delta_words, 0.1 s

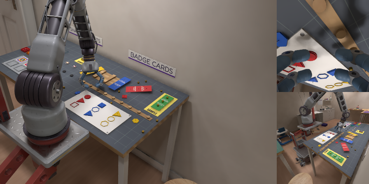R -212 812 1164, 12 91 -40, 97 -1 26, 37, tips 18 -27 130, 18 27 130, -18 27 130, -18 -27 131. Base. Camera 1657, 3 58 81, 100 -5 0

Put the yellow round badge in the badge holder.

R right 19 down 1 away 51 tipaway 2 ccw 8 open 1t500500500i500501500m500501500r500499500
